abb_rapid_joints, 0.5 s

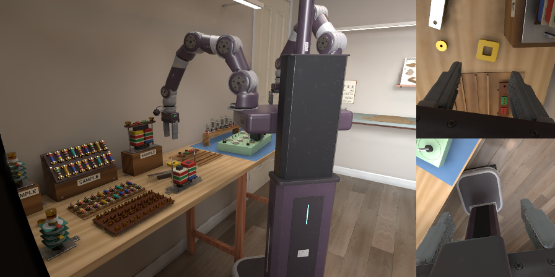R joints -17 -1 29 117 0 35 17, 336 -101 303, 0 0 -100, 0 -100 0, 94. L joints 52 26 43 82 0 29 -110, 299 497 169, -1 0 -100, 85 53 -1, 64. Torso joints 822. Base. Camera -1015 508 498, 95 -15 -26, -15 -99 0
T_ROB_R: MoveAbsJ [-17.5,-0.8,28.9,116.7,0.0,35.2,17.4], vmax, fine, tool0;
T_ROB_R: g_MoveTo 94.0;
T_ROB_L: MoveAbsJ [52.2,25.8,42.9,82.5,-0.3,29.2,-109.8], vmax, fine, tool0;
T_ROB_L: g_MoveTo 64.2;
Set_torso [822.1];
Set_base [0.0,0.0,0.0];

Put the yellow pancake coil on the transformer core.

T_ROB_R: MoveAbsJ [-17.4,-0.7,28.9,116.7,0.0,35.3,17.4], vmax, fine, tool0;
T_ROB_L: MoveAbsJ [51.6,29.2,42.9,79.9,0.5,28.3,-110.0], vmax, fine, tool0;
Set_base [-0.1,0.1,0.0];
